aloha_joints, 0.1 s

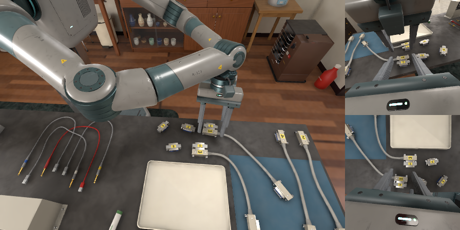R joints 79 25 -83 71 65 -102 -49, 734 -261 57, 2 -34 -94, -100 -6 0, 67. L joints 63 5 -67 57 -75 49 -59, 730 -199 54, 5 -86 -50, -100 -6 0, 67. Torso joints 627. Camera 706 -583 573, -19 55 -81, 96 28 -4
[1.098, 0.092, -1.175, 0.997, -1.314, 0.851, -1.033, 0.52, 1.381, 0.436, -1.444, 1.246, 1.129, -1.789, -0.857, 0.52, 0.627]

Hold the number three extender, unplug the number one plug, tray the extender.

[1.098, 0.093, -1.174, 0.997, -1.313, 0.852, -1.033, 0.52, 1.380, 0.435, -1.444, 1.244, 1.129, -1.788, -0.858, 0.52, 0.627]
